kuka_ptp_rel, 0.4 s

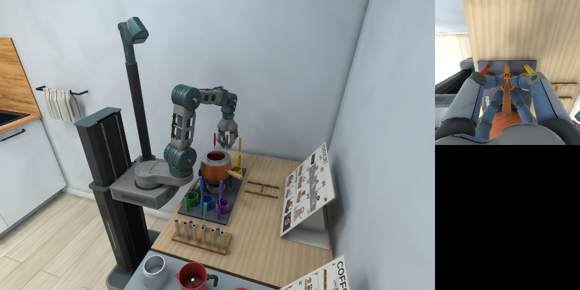R joints -6 -60 5 108 0 67 112, 362 326 1023, 0 0 -100, 70 -72 0, 24, tips 0 -22 157, 21 0 157, 0 21 158, -21 0 157. Torso joints 592. Base. Camera 656 -794 1671, -26 83 -49, 95 30 0

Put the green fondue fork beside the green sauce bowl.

PTP_REL {A1 -0.37, A2 0.41, A3 -0.91, A4 -1.35, A5 0.05, A6 2.24, A7 -0.09}
GRIP(24.4)
SET_ring({ring_x 1.1, ring_y 0.0, ring_z -0.1})
